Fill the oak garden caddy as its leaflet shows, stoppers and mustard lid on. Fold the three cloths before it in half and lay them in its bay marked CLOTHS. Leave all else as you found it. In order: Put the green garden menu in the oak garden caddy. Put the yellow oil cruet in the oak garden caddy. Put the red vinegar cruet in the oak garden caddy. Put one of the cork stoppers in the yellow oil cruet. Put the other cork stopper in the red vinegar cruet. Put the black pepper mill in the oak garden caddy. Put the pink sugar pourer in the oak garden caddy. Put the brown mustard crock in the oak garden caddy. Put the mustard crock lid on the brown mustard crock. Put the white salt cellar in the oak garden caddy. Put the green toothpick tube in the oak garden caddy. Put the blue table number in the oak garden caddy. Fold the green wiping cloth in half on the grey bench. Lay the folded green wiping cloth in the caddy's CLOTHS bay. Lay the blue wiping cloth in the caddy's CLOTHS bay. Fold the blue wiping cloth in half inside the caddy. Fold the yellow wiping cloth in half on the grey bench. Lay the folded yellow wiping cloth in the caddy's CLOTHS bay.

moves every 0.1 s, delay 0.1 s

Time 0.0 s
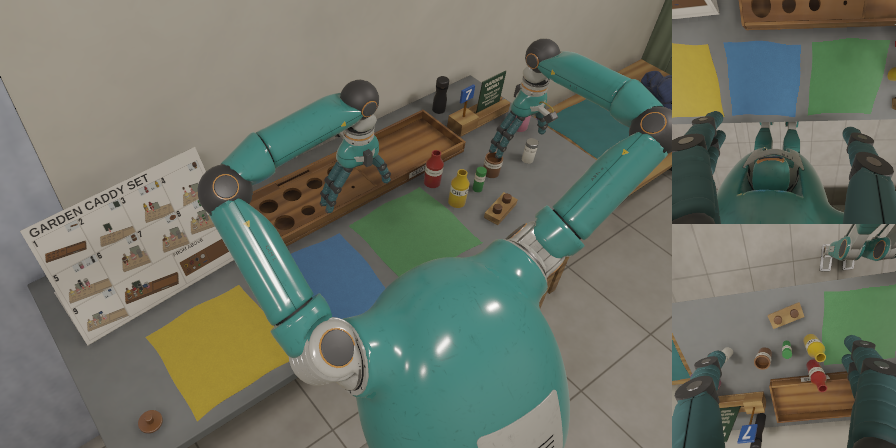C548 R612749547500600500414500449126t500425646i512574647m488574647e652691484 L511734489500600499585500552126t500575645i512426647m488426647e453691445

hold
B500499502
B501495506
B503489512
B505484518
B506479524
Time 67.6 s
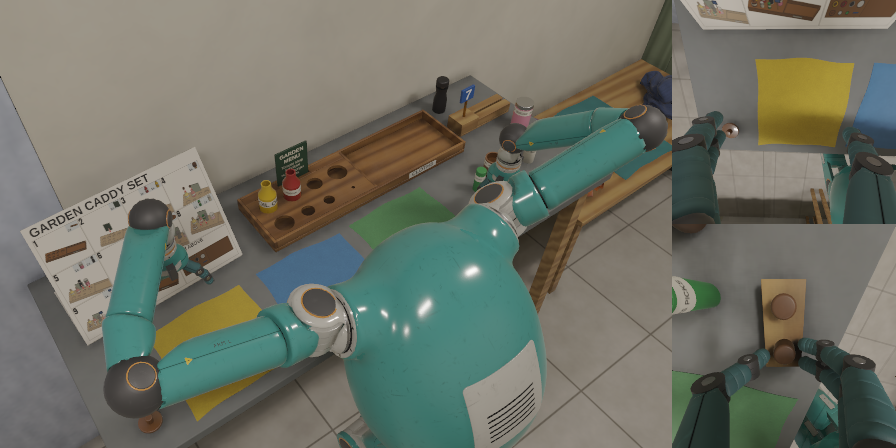C548 R607801541500600500580500440031t500476646i512523647m488524646e654702499 L419761440500600500581500559126t500575645i512426647m488426647e425714366

hold
hold
hold
Rt500505500i500495500m500496500
hold
Rt500505500i500495500m500496500
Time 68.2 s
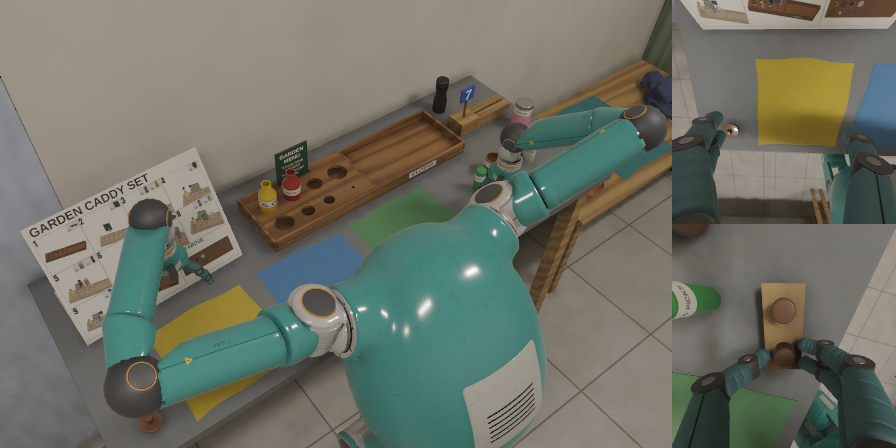C548 R608801541500600500580500440027t500478646i512522647m488522646e654702499 L419761440500600500581500559126t500575645i512426647m488426647e425714366

Rt500505500i500495500m500496500
Rt500504500i500495500m500496500
Rt500501500m500496500
Rt500504498i500497499m500498499
Rt500511496i500493497m500494498
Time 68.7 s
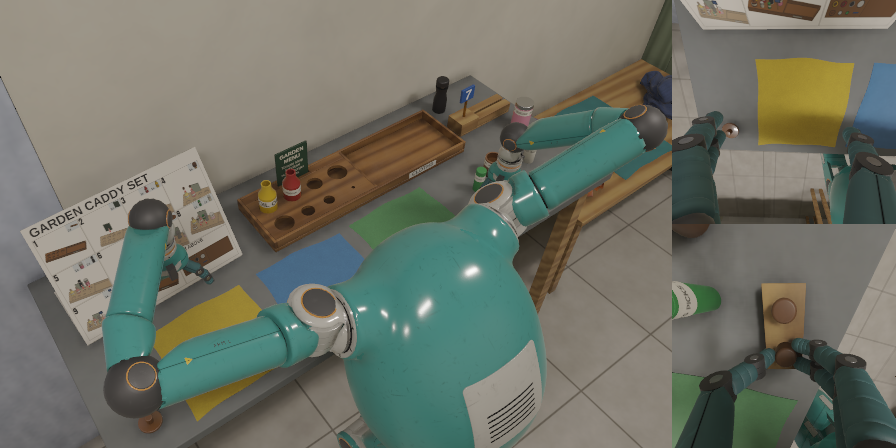C548 R608801541500600500580500440017t500482646i512516647m488517646e654702499 L419761440500600500581500559126t500575645i512426647m488426647e425714366

Rt500517492i500489495m500490496
Rt500515494
Rt500514494i500488495m500490496
Rt500513495i500488496
hold
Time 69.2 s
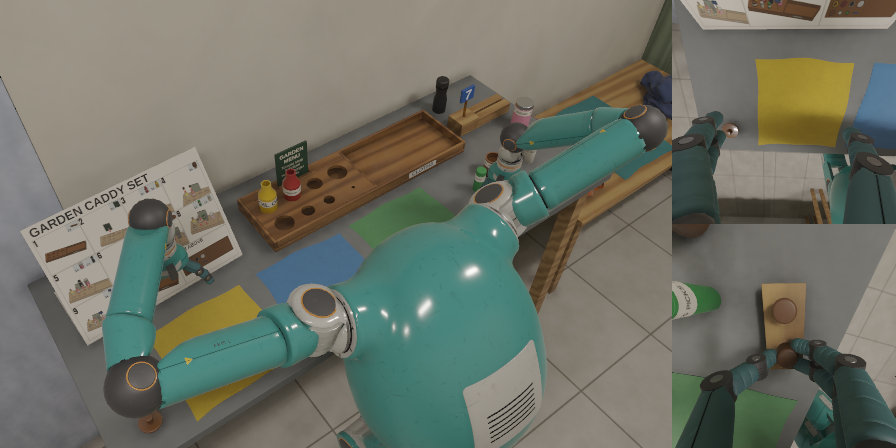C548 R608801541500600500580500440013t500485645i512515646m488516646e654702499 L419761440500600500581500559126t500575645i512426647m488426647e425714366

hold
hold
hold
R500497500
R500493500
R500486500t500513495i500489496m500491497
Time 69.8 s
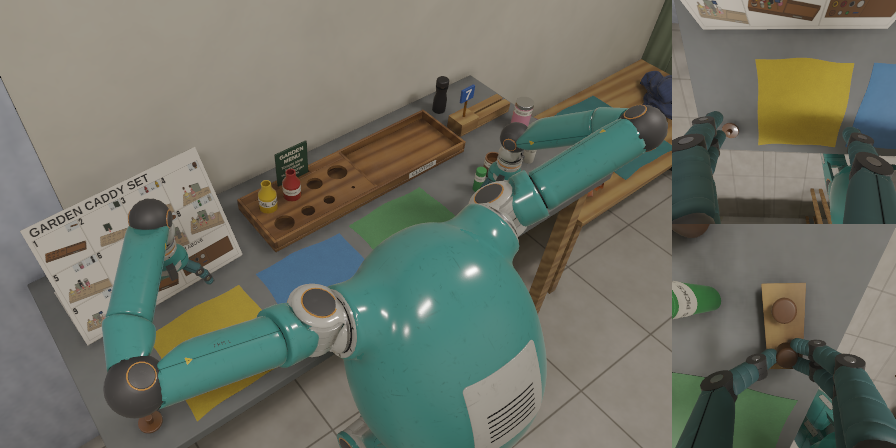C548 R608800541500600500580500440013t500485645i512515646m488516646e654702498 L419761440500600500581500559126t500575645i512426647m488426647e425714366

R499480500
R494473501
R487470502500499500500t500512495i500490496
R474473503500498500500e501506512
R463478503499497500500t500514495i500489496m500490497
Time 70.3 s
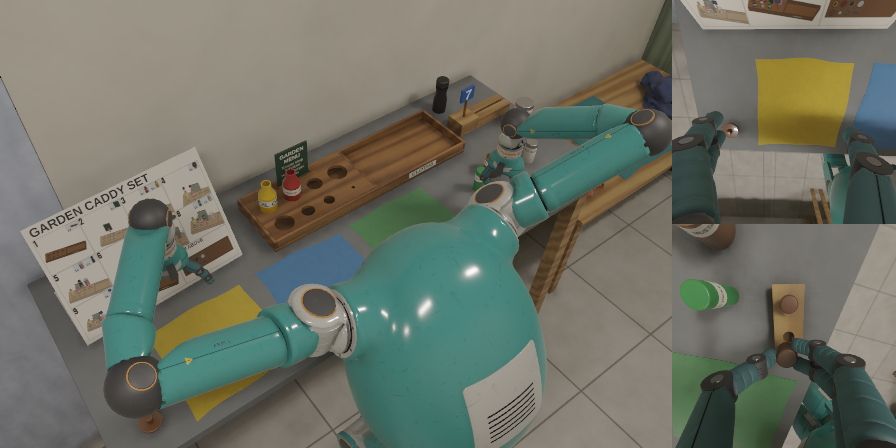C548 R604787542500600500581500441013t500485645i512515646m488516646e655702496 L419761440500600500581500559126t500575645i512426647m488426647e425714366

R458481504500497500500t500512495i500490496m500491497
R457482503500497500500i500489496
R457483502500497500500t500511495i500490496m500492497
R456484502500497501500t500510496i500491497
R455486502500497501500
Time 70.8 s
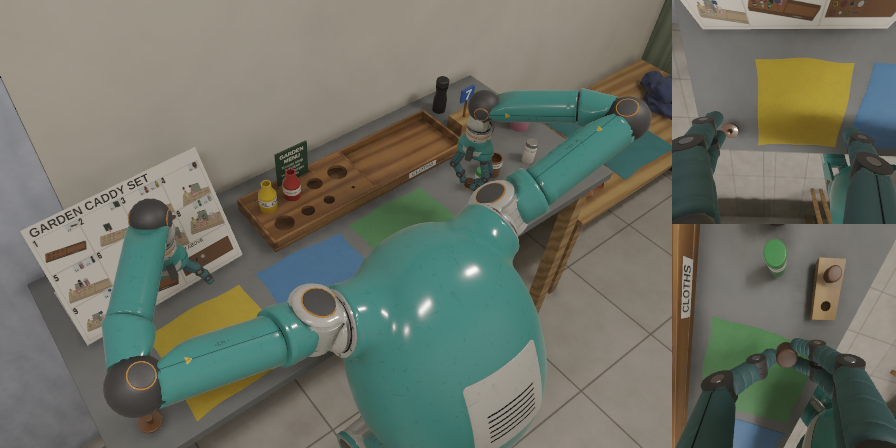C548 R581777543501600500584500446013t500485645i512515646m488516646e648708519 L419761440500600500581500559126t500575645i512426647m488426647e425714366

R455488501499497500500
R455490500499496500500
R454492499500494501500m500493498
R453493497501493501500e455517540
R453494497500494500500
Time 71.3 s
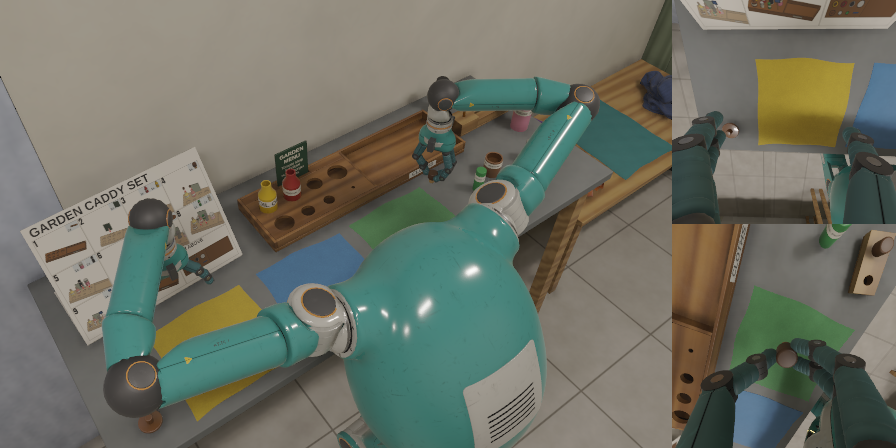C548 R556771543500600500588500453014t500485645i512515646m488516646e628719544 L419761440500600500581500559126t500575645i512426647m488426647e425714366

R453495497500494500500
R454497496500494500500
R454497496500495501500
R453496496500495501500
R453496497500494500500
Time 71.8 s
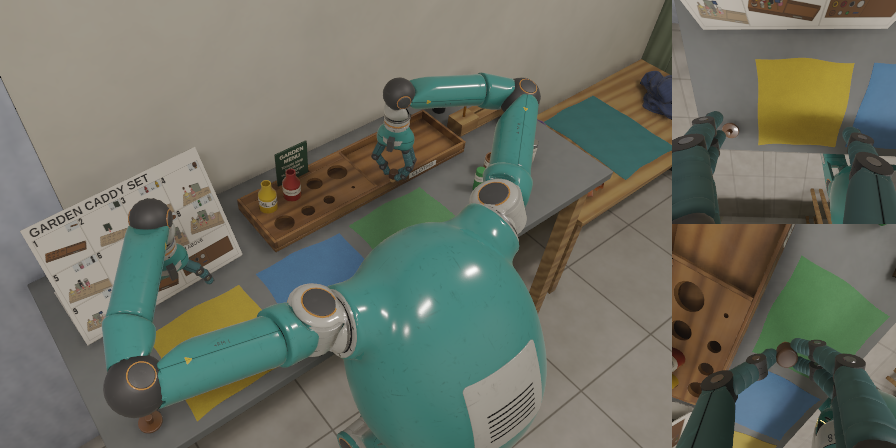C548 R531769541500600500593500462014t500485645i512515646m488516646e600725557 L419761440500600500581500559126t500575645i512426647m488426647e425714366

R454496496500494500500
R454496496501495501500
R454496496501495501500e454498499
R454497496500494500500e456490495
R453496496500494500500e459486492
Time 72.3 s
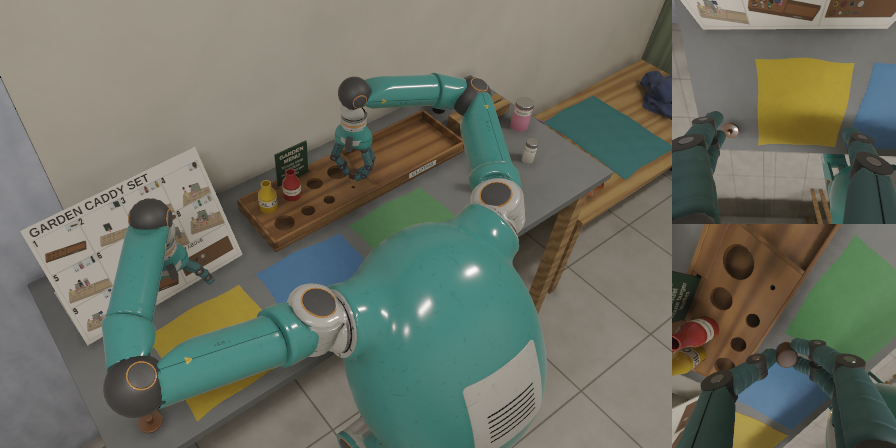C548 R506767539501600500596499472014t500485645i512515646m488516646e574725557 L419761440500600500581500559126t500575645i512426647m488426647e425714366

R453496497500495501500m500492497e459491490
R454497497500495501500t500511496i500489496m500491497
R454497498501494501500t500513494i500488495m500490496
R453497500501495501500t500514494m500489496
R453498503500497500500
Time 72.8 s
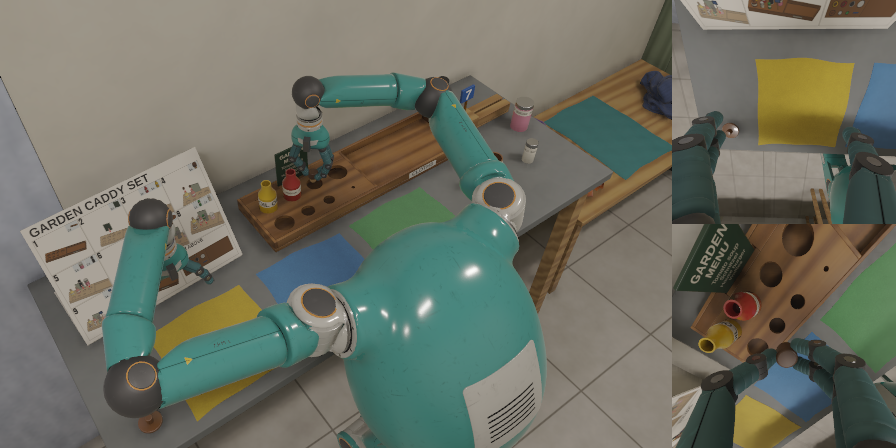C548 R481764538500600500599500483013t500485645i512515646m488516646e550722550 L419761440500600500581500559126t500575645i512426647m488426647e425714366

R455500506i500487495
R458502508m500489496
R463502509501500501500
R472505508
R481507506
